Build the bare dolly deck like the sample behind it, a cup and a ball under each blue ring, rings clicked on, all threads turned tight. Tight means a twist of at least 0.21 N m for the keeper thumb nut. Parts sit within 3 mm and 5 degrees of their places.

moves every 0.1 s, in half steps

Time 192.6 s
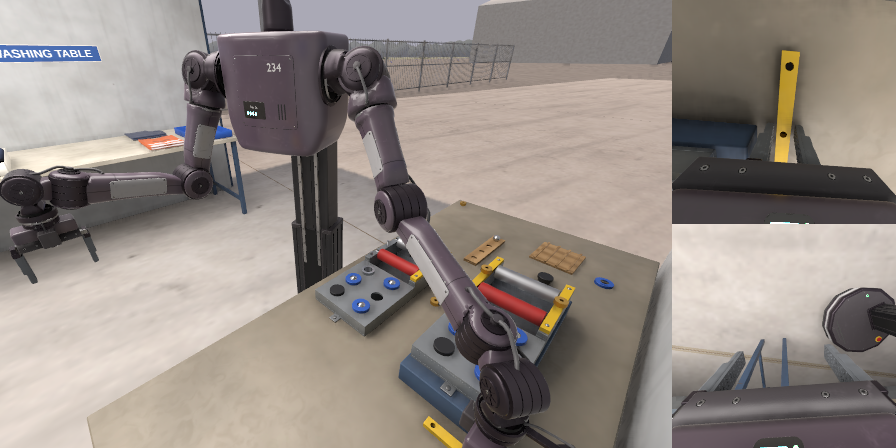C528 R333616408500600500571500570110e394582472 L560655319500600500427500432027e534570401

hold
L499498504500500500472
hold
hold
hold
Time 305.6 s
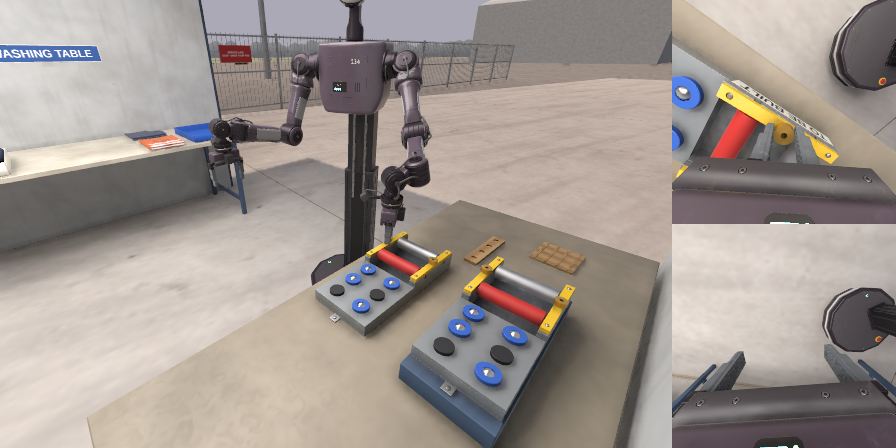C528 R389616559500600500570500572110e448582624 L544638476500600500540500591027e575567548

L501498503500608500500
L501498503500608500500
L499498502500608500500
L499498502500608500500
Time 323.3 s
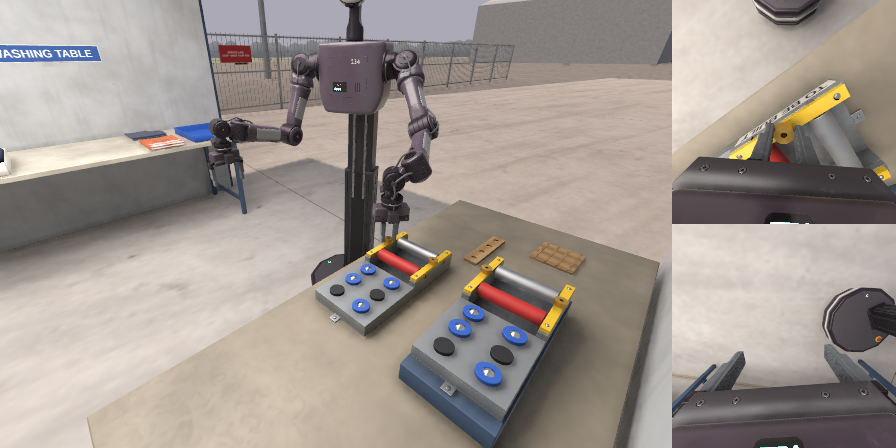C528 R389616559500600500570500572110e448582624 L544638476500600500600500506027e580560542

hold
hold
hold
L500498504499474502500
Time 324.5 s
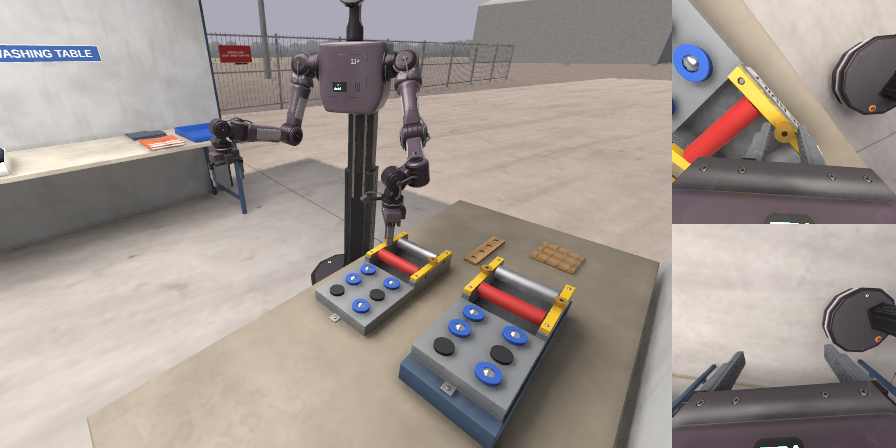C528 R389616559500600500570500572110e448582624 L544638475500600500492500600036e574568550

L500498504500392500500
L500498504500392500500
L499498502500390500500
L499498502500392500500
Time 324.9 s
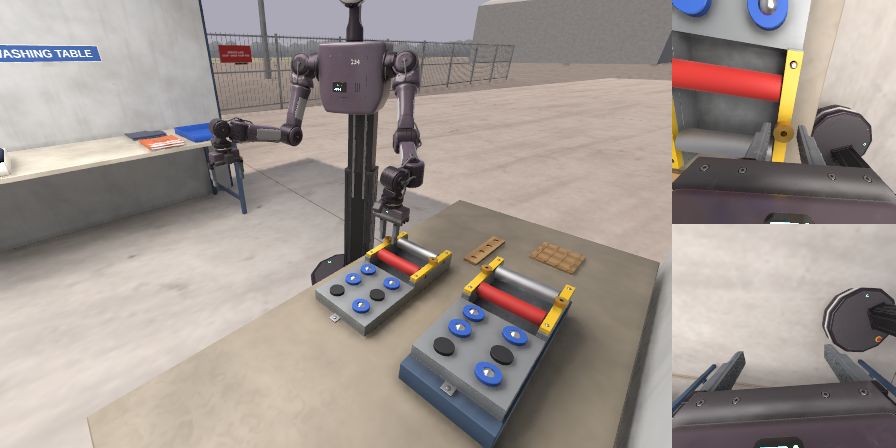C528 R389616559500600500570500572110e448582624 L544638476499600500421499561036e569574557

L501498503501392498500
L501498503501392498500
L499498502498392499500
L501498503498392499500
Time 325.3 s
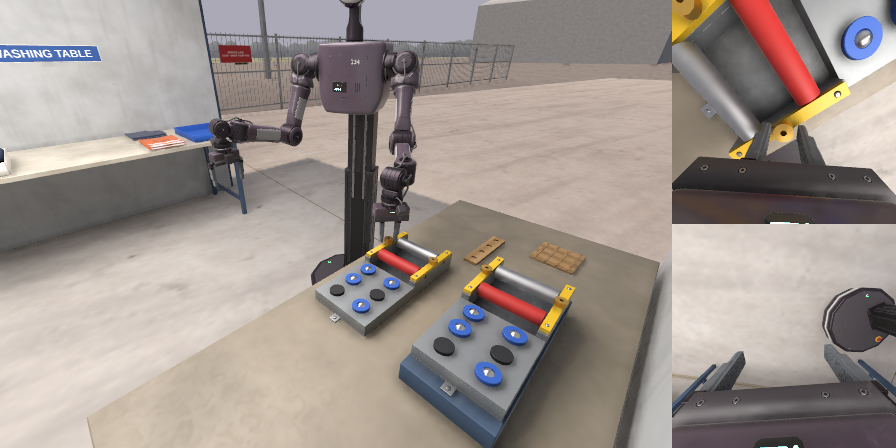C528 R389616559500600500570500572110e448582624 L544638476500600500400500493036e566577562

L502498501500392500500
L502498501500392500500
L501500503500392500500
L501500503500392500500
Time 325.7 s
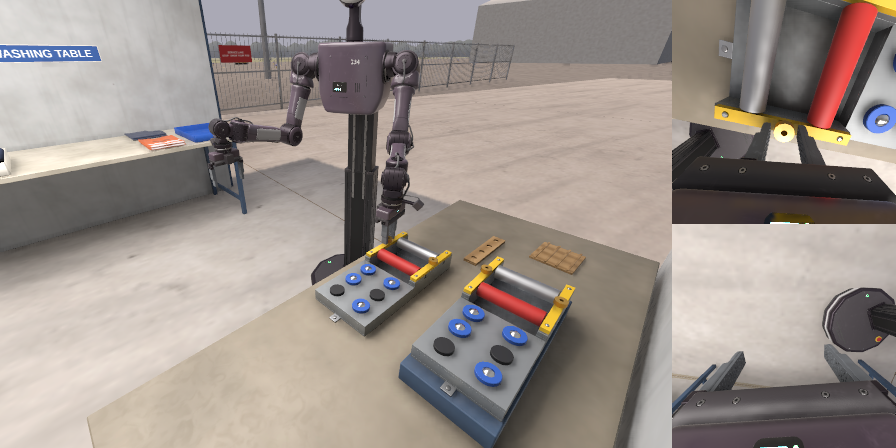C528 R389616559500600500570500572110e448582624 L544638476499600500446500416036e564578564

L502498501500392500500
L502498501501392498500
L501498503501392498500
L501498503498392499500
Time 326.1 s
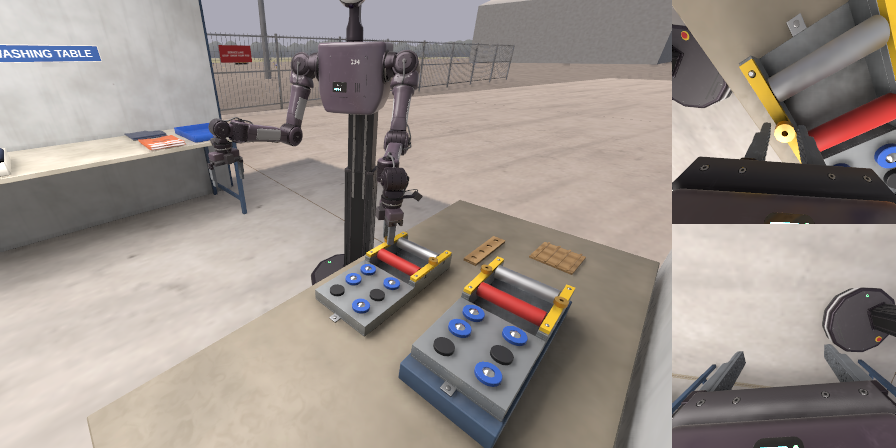C528 R389616559500600500570500572110e448582624 L544638476500600500525501403036e562577564

L502498501498392499500
L501498503500390500500
L501498503500390500500e481484482
L502498501500392500500
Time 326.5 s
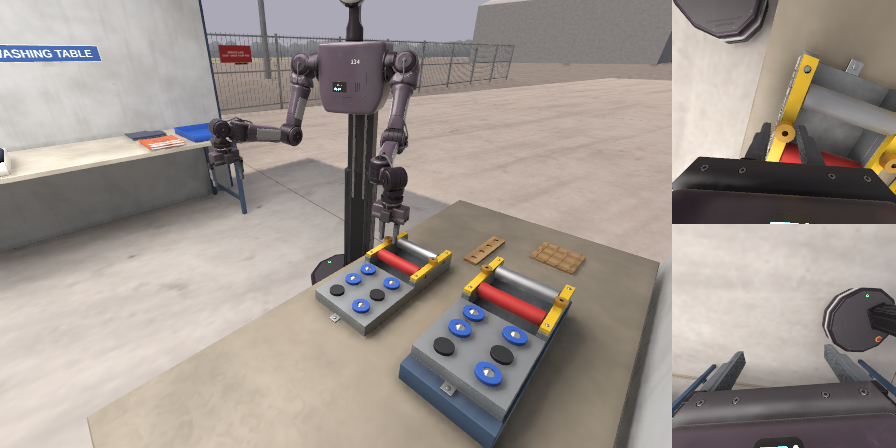C528 R389616559500600500570500572110e448582624 L544638476500600500589500454036e558575562

L502498501500392500500
L499498502502392501500
L501498503503392499500e469474475
L500498504501418498480
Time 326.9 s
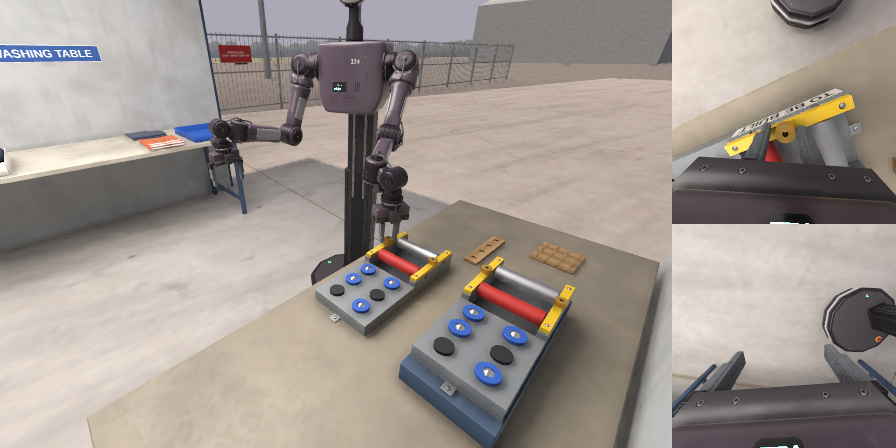C528 R389616559500600500570500572110e448582624 L544638476500600500595500531036e552571557

L503498503500460500500
L503498503500490500500
hold
hold
hold
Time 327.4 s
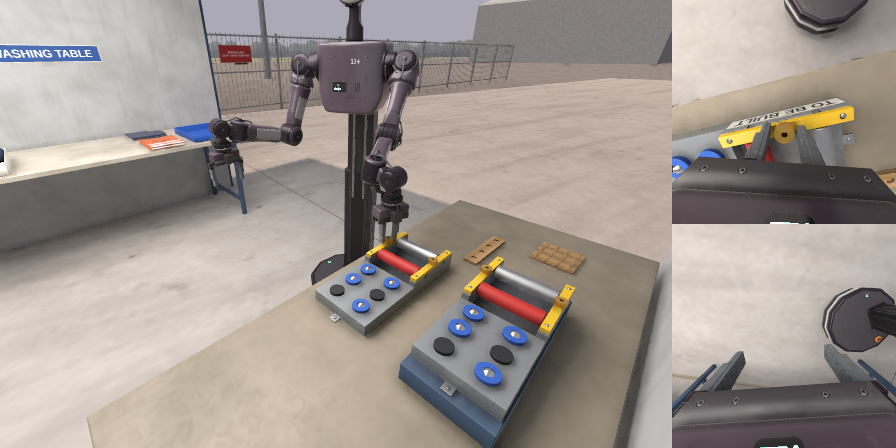C528 R389616559500600500570500572110e448582624 L544638476500600500591500541036e551570557

hold
hold
hold
L499498502
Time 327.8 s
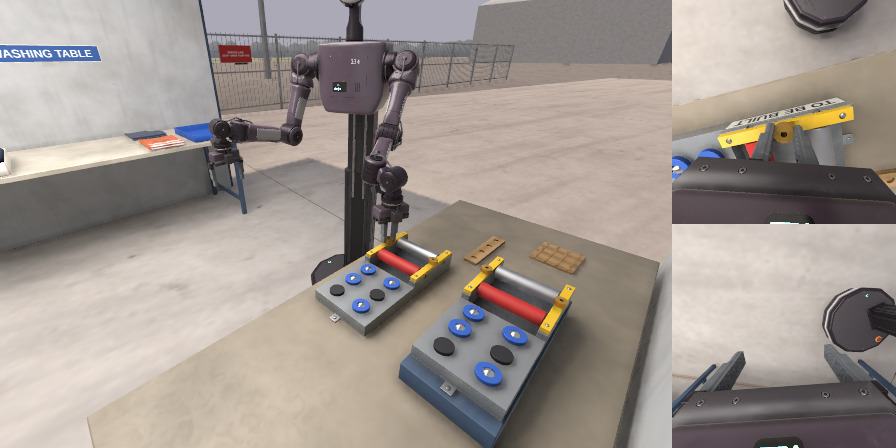C528 R389616559500600500570500572110e448582624 L545638476500600500591500541025e551570557

hold
hold
L499498502500546500500
L499498502500592500500
L499498502500610500500
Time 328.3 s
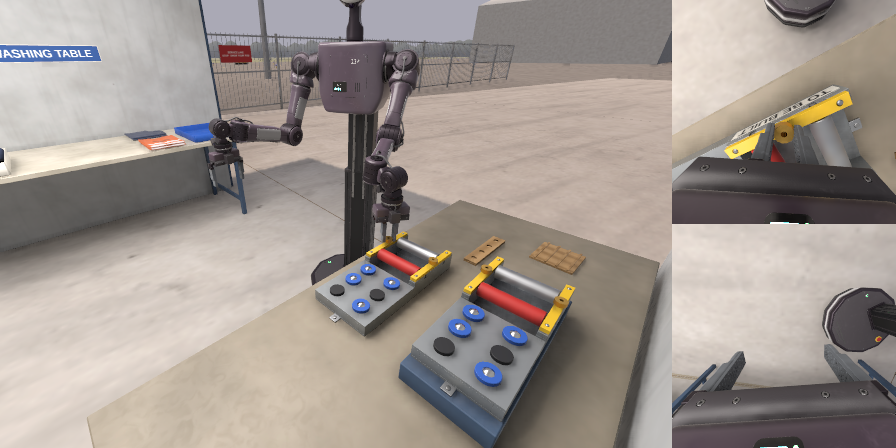C528 R389616559500600500569500572110e448582624 L545638476500600500600500508025e553571558

L499498502499606502500
L499498502499578502500
L499498502500550500500
L499498502500538500500
